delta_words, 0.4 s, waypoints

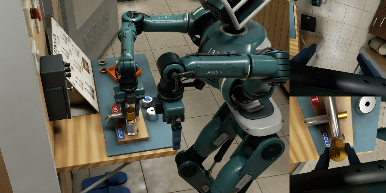R -99 1144 1449, 0 100 0, 97 0 23, 40. L 39 867 1015, 0 100 0, 19 0 -98, 110. Base. Camera 1263, -2 59 81, 100 4 0

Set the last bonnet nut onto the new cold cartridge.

R down 14 cw 2 close 10 B500500500
